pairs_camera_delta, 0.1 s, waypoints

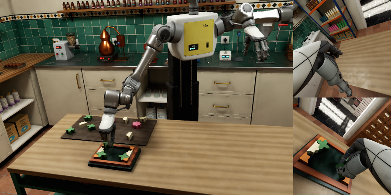R -178 230 1293, 7 91 40, -30 41 -86, 3, tips 16 37 134, 17 63 135, 7 48 68, -12 47 60. L 537 -211 1303, 7 91 40, -34 -36 87, 104, tips 9 10 133, 25 -112 135, 6 -113 135, -11 -113 131. Base. Camera 1631, -7 -91 -40

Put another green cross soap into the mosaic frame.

R: position x=+1 y=+5 z=+3 rotation rx=+0.1 ry=+0.6 rz=+0.4 grip=-3 thumb thumb_x=+2 thumb_y=+16 thumb_z=-6 index index_x=+3 index_y=-17 index_z=-6 middle middle_x=+0 middle_y=+0 middle_z=+0 ring ring_x=+0 ring_y=+0 ring_z=+0 | L: position x=+0 y=+0 z=+0 rotation rx=-0.1 ry=+0.0 rz=+0.0 | base forward=+0 left=+0 turn_left=+0.0
